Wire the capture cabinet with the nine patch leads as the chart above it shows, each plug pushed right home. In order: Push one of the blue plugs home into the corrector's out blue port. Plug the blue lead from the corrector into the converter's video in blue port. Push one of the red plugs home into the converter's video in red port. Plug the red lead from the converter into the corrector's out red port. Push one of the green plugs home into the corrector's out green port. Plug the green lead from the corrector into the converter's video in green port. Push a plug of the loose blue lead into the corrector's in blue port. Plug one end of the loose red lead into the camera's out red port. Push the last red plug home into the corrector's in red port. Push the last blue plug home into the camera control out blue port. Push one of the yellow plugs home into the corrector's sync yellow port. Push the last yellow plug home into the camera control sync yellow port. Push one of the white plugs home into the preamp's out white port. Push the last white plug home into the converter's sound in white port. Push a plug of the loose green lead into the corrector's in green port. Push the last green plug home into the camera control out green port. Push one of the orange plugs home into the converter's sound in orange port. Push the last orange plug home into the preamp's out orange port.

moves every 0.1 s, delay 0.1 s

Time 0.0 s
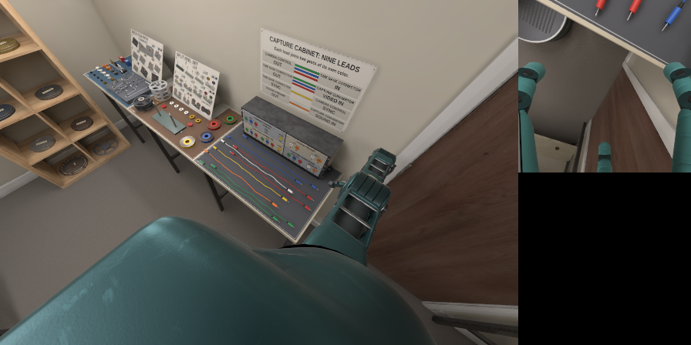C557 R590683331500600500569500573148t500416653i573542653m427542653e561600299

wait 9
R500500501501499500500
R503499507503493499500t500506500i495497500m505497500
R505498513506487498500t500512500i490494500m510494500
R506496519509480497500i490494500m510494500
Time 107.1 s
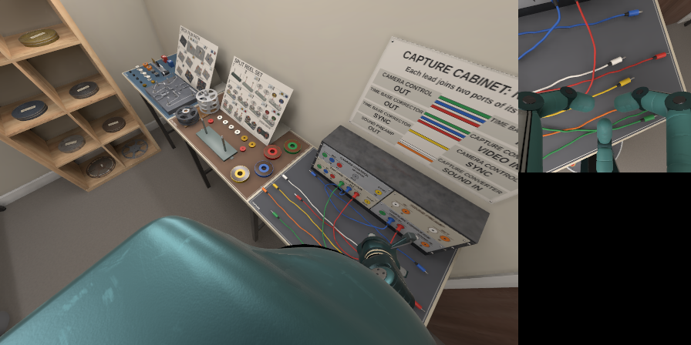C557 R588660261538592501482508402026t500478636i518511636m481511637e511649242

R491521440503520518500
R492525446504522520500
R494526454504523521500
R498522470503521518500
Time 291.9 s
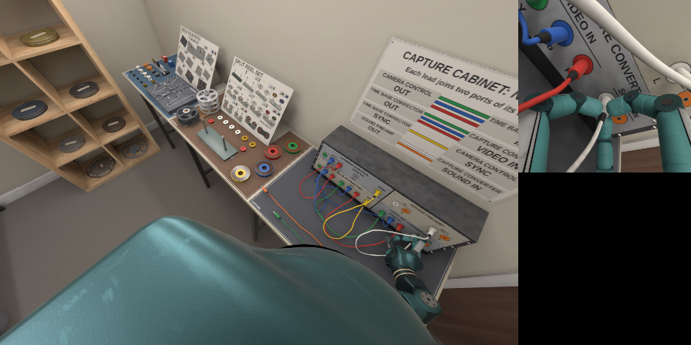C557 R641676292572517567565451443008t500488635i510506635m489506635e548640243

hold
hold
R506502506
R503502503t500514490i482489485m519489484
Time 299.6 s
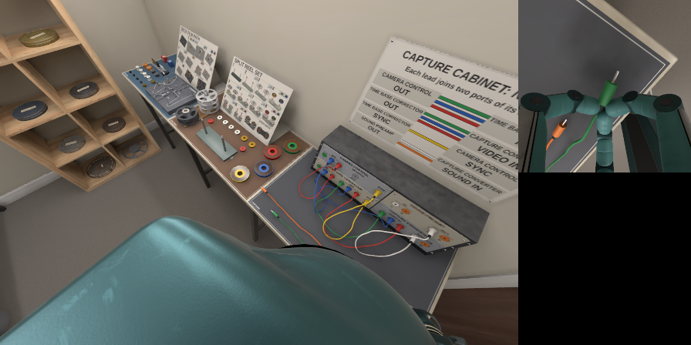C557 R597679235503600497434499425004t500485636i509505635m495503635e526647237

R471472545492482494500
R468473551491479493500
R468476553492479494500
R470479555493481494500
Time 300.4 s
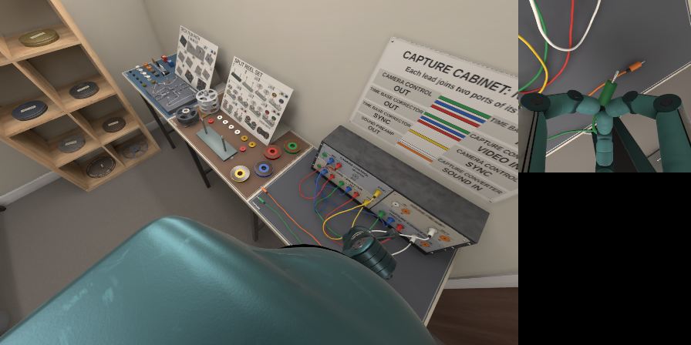C557 R572660282529594481481486403004t500485636i509505635m495503635e514649245

R474486559494484495500
R475488561493483495500
R476490562493483495500
R477492562494483495500
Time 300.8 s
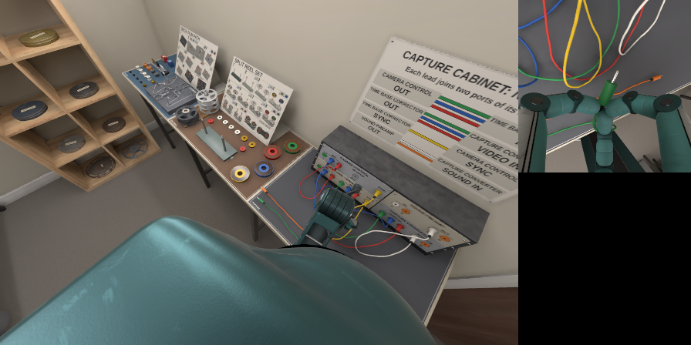C557 R561654308541589480504476403004t500485636i509505635m495503635e518647259

R478494562494483495500
R480497563493482495500
R482500564493481494500
R484506564492479493500
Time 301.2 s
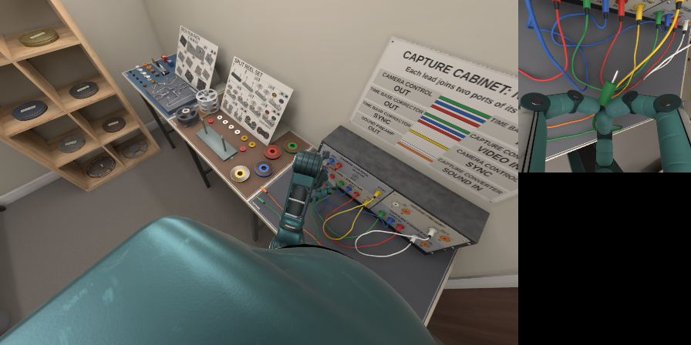C557 R553653335554582483527464411004t500485636i509505635m495503635e517641277

R487513566491477492500
R491524563491476492500
R496537556491476493500
R504544540493481495500
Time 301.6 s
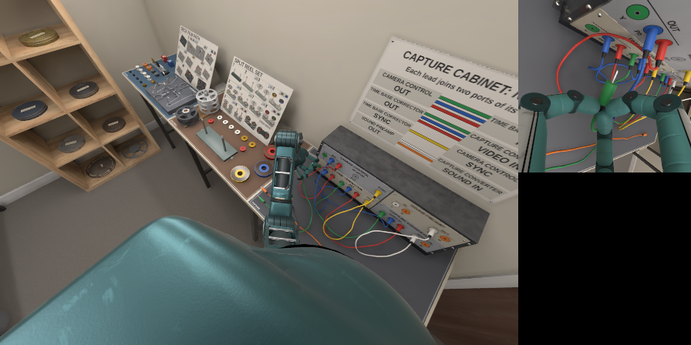C557 R550665361568573491549447431004t500485636i509505635m495503635e514634290

R512545520
R519539502501497500500
R522528490
R521517484
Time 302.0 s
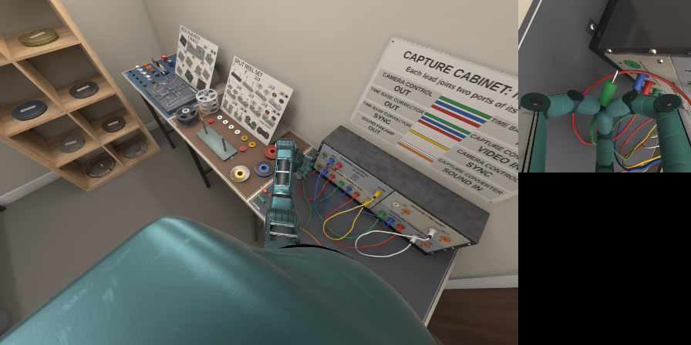C557 R558679362569572494552445434004t500485636i509505635m495503635e516634290

R519509484
R513504488
hold
hold
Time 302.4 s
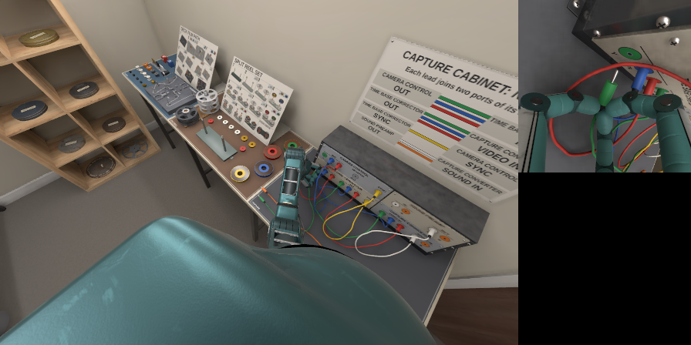C557 R562681358569572495552446434004t500485636i509505635m495503635e518637285

hold
R503497504
R505494507
R504495506
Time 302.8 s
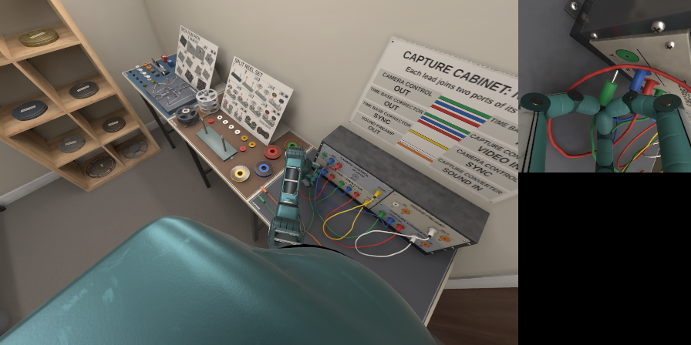C557 R563680360569572495552446434004t500485636i509505635m495503635e518636287

hold
hold
hold
R490501505503510502500
R481504511506519504500
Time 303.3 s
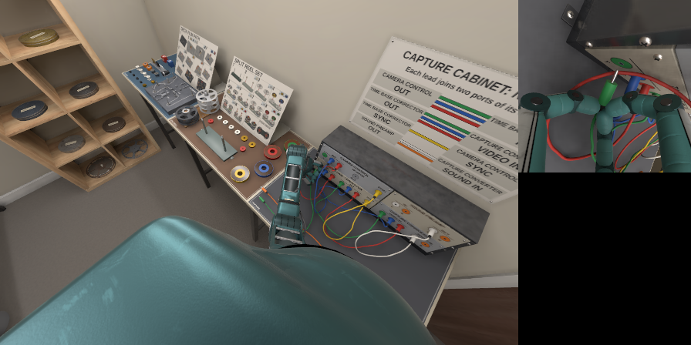C557 R563680360568573494551446433004t500485636i509505635m495503635e518635289

R479508515508524505500
R483513515509525505500
R490515511508522504500
R497514505506517503500
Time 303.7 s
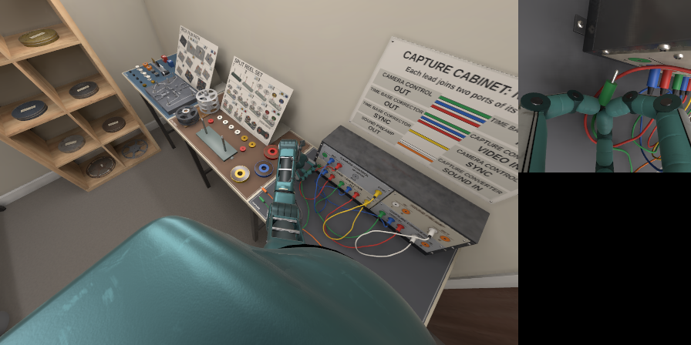C557 R555685366557579479523459412004t500485636i509505635m495503635e517628297

R505508497504510502500
R511503489
R512501486
R511501487
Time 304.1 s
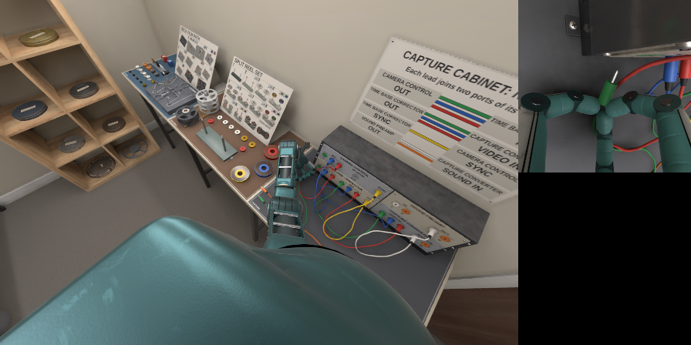C557 R557687364554581476516463409004t500485636i509505635m495503635e518630295

R508500488
R504500489
R501500490
R501500493
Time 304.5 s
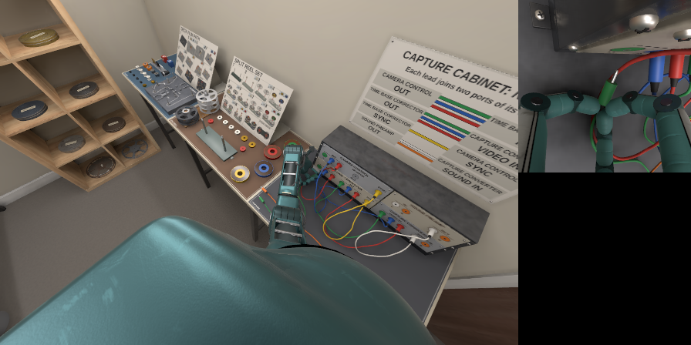C557 R560687358554581477516463409004t500485636i509505635m495503635e518633291

R499499499
R496498505499499500500
R494495508498494498500
R494492509497488497500
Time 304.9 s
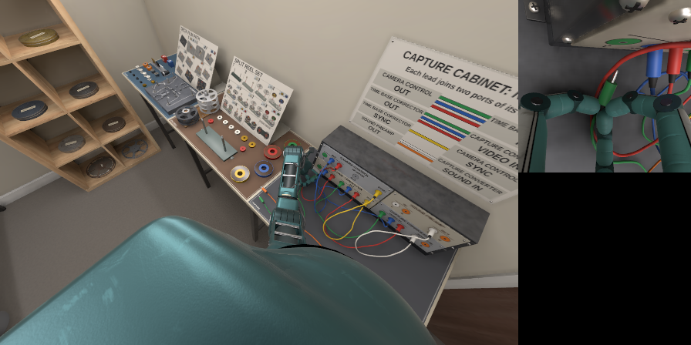C557 R559686360556580477519461410004t500485637i509505635m495503635e518632292

R497490505496482495500
R502488499495478494500
R508491491494476494500
R513495488494477494500
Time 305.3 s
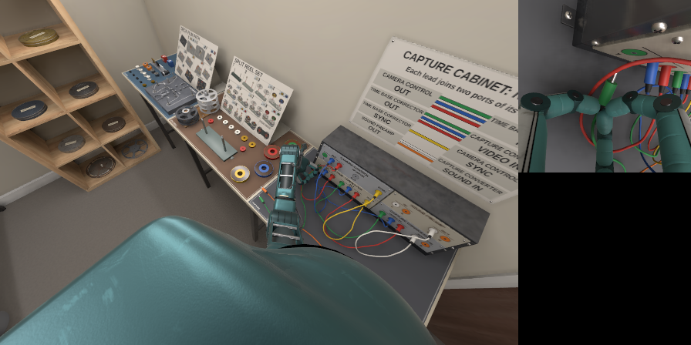C557 R559682361566575489539454420004t500485636i509505635m495503635e517636286

R510498491496485496500
hold
hold
hold
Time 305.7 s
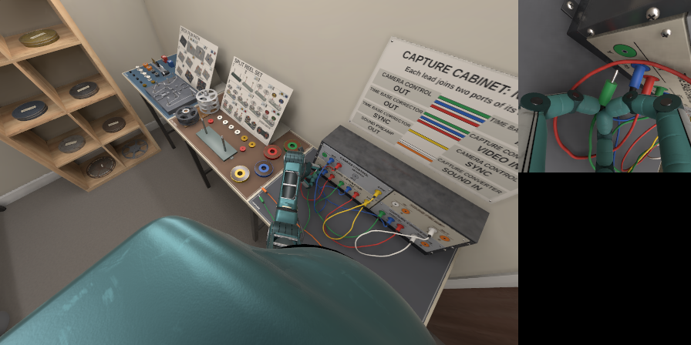C557 R562681358570571498550448431004t500485637i509505635m495503635e517638283

R498501504504507502500
R495501507509515505500
R494500508511517507500
R494500509511517507500
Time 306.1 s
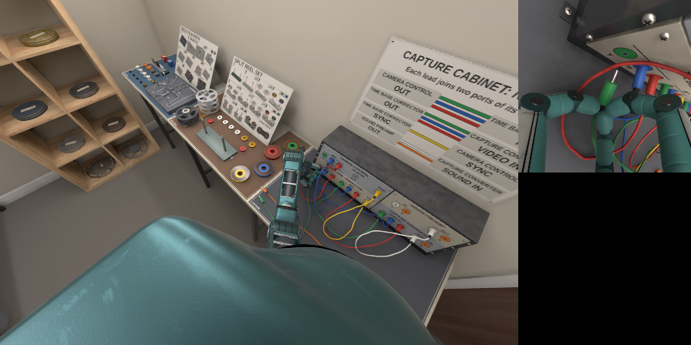C557 R561682360566575494542457420004t500485637i509505635m495503635e517637285

R494501508511517507500
R493501508511517507500
R493501508511517507500
R494500508511516507500
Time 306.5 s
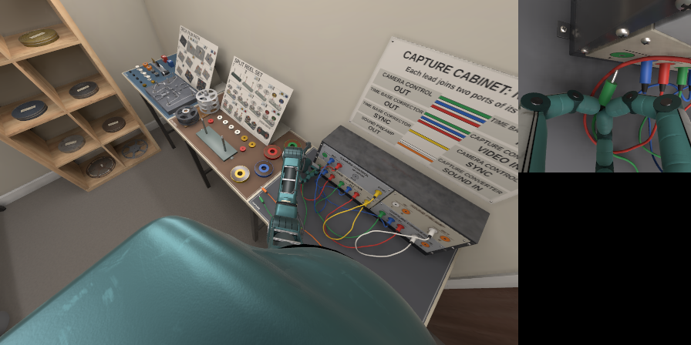C557 R558682363556583491523474406004t500485636i509505635m495503635e517636287

R496500505507510504500
hold
hold
hold
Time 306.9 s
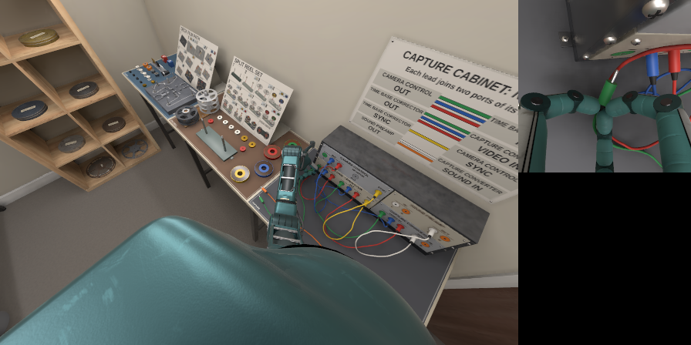C557 R556682365551586492513483402004t500485636i509505635m495503635e517635288

R504501501
R507501502
R507500503
R506499504
R506499504
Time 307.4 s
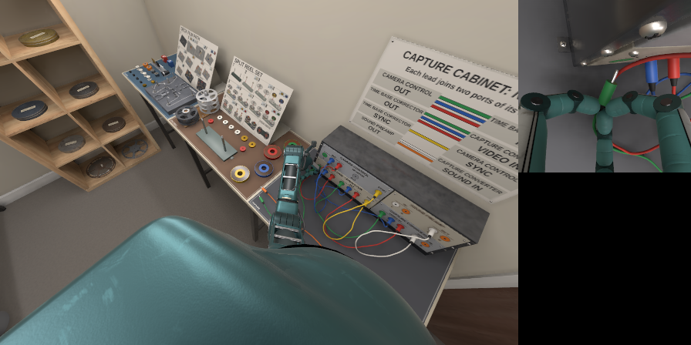C557 R558683366551586492513483402004t500485636i509505635m495503635e518634289

R505499503
R504499502
R504498501499499499500
R503498499497495496500
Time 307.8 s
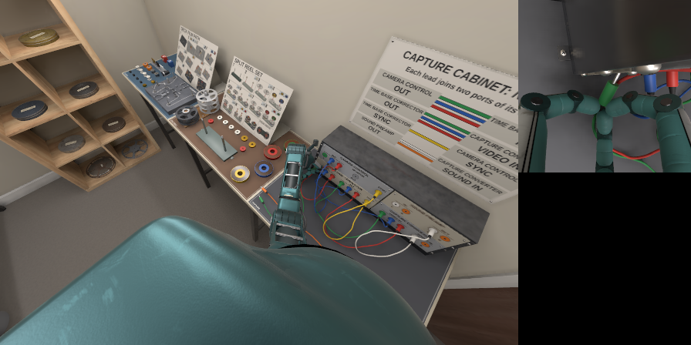C557 R561682367551586491513482402004t500485636i509505635m495503635e519633291

R503497498495490493500
R503495497494487491500
R503495497493486490500
R504494497493486490500
